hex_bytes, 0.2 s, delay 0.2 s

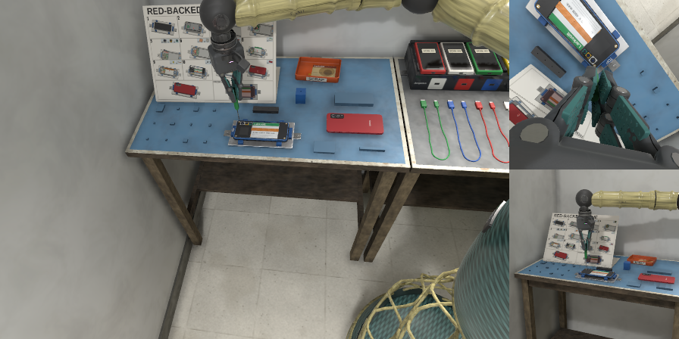R -117 620 730, 1 100 0, -93 0 -37, 6. Base. Camera 1585, -8 81 59, 100 9 0

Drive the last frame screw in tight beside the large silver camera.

80B8057DB80480531CFFF800800800
